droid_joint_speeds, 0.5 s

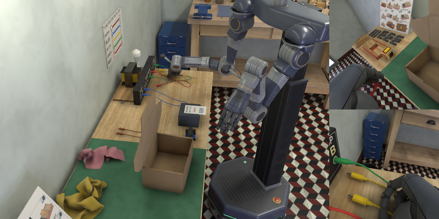R joints 72 18 -36 69 -32 -69 115, 327 -622 0, 30 -29 -91, -69 -72 0, 0, tips 19 38 106, 22 50 108, 7 44 67, -9 40 59, -21 40 54. L joints -1 34 19 123 -15 -116 13, 448 302 306, 13 -17 -98, -78 -63 0, 96, tips 15 12 123, 21 -106 124, 4 -106 125, -13 -107 122, -28 -104 102. Torso joints 666. Base. Camera 1038 1193 1089, -29 -77 -57, -93 36 -1

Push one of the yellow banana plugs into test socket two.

[0.01, -0.01, 0.00, 0.01, 0.00, 0.00, -0.01, 1.00, 0.000, 0.000, 0.000, 0.000, 0.000, 0.000, 0.000, 0.002, -0.004, -0.001, 0.005, -0.004, -0.001, 0.003, -0.004, 0.00, 0.00, 0.00, 0.00, 0.00, 0.00, 0.00, 0.00, 0.000, 0.000, 0.000, 0.000, 0.000, 0.000, 0.000, 0.000, 0.000, 0.000, 0.000, 0.000, 0.000, 0.000, 0.000, 0.000, 0.000, 0.000, 0.000]
